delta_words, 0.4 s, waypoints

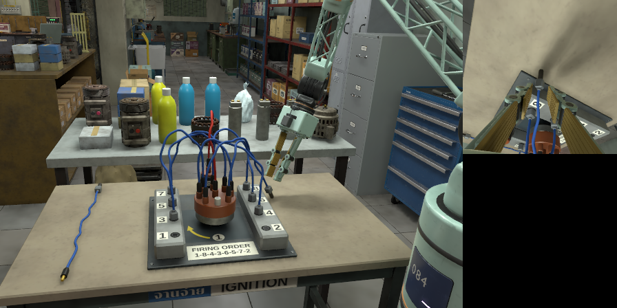R 177 549 1286, -36 90 -24, 57 1 -82, 36. Base. Camera 655, 1 35 94, 100 -3 0

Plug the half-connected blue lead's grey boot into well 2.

R left 15 down 38 near 5 tipnear 2 ccw 7 tipright 2 B500500500
